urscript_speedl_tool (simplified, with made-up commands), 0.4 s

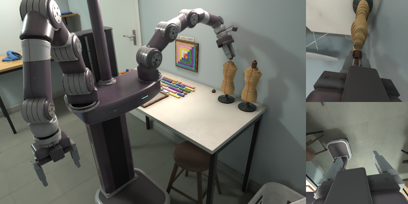R -318 508 496, 0 100 0, -75 0 -66, 94. L 450 449 1317, 33 82 -47, 83 -1 56, 26. Base. Camera 1514, -3 49 87, 100 6 0

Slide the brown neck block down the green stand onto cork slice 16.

right: speedl(in_tool([0.000, 0.000, 0.000, 0.00, 0.00, 0.00]), a=5)
right: rq_move(0)
left: speedl(in_tool([0.006, 0.001, 0.009, 0.00, 0.00, 0.00]), a=5)
left: rq_move(212)
set_base([0.000, 0.000, 0.000])
